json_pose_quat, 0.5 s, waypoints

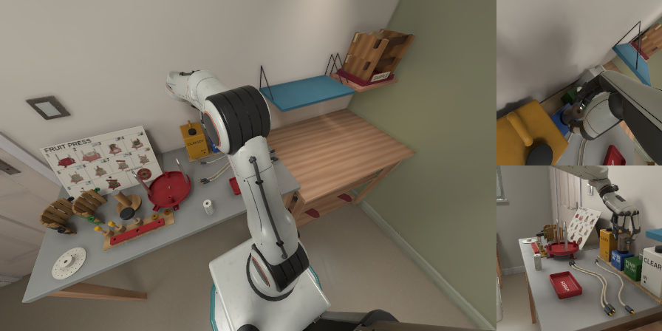R 705 -74 148, 0 0 -100, 31 -95 0, 38, tips 22 33 176, 34 93 178, 8 92 177, -14 57 90, -30 56 81. Camera 10 119 666, 57 -32 -76, -48 -88 0
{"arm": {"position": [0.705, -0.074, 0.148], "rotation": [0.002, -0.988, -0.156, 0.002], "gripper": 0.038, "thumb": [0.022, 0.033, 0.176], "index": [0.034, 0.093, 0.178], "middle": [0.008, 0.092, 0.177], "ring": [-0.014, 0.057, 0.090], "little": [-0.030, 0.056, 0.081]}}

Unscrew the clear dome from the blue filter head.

{"arm": {"position": [0.708, -0.075, 0.148], "rotation": [0.003, -0.886, -0.463, 0.002], "gripper": 0.022, "thumb": [0.023, 0.071, 0.164], "index": [0.031, 0.073, 0.172], "middle": [0.008, 0.075, 0.171], "ring": [-0.015, 0.058, 0.083], "little": [-0.030, 0.057, 0.076]}}
